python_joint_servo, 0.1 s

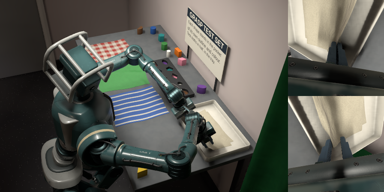R joints 103 43 -109 101 72 -65 -25, 561 -201 43, 46 -2 -89, 89 -2 46, 24. L joints 102 9 -112 85 76 -65 -8, 562 -2 25, 46 0 -89, -89 -1 -46, 2. Torso joints 266. Base. Camera -87 -1070 1247, 26 71 -66, 94 -35 0
right.servo_j([1.794, 0.759, -1.905, 1.769, 1.255, -1.136, -0.435])
right.gripper.move(0.024)
left.servo_j([1.784, 0.164, -1.953, 1.479, 1.322, -1.139, -0.139])
left.gripper.move(0.002)
torso.move(0.266)
base.move(0.000, 0.000, 0.000)

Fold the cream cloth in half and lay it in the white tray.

right.servo_j([1.817, 0.768, -1.892, 1.775, 1.289, -1.153, -0.452])
left.servo_j([1.782, 0.163, -1.954, 1.478, 1.323, -1.137, -0.140])
left.gripper.move(0.001)
